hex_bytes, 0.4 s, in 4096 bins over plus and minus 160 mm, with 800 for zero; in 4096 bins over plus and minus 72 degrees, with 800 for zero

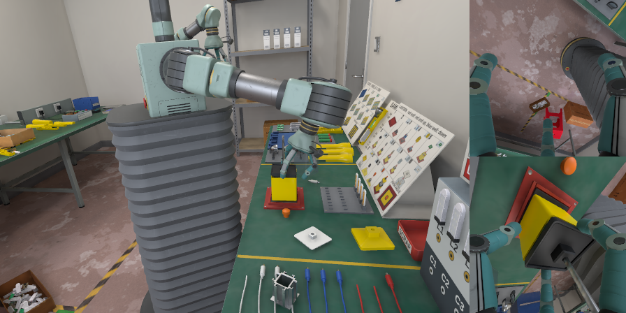R 159 421 895, -36 93 4, -92 -37 16, 90, tips 0 -50 147, 48 25 147, -48 25 147. L -102 100 1493, 0 100 0, 76 0 -66, 142, tips 0 82 147, 71 -41 147, -71 -41 147. Base. Camera 532, -3 37 93, 100 8 0

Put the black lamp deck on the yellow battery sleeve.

7FE7EB837800800800791800800800800800800800800800800800800800800800000800800800800800800800800800800800800
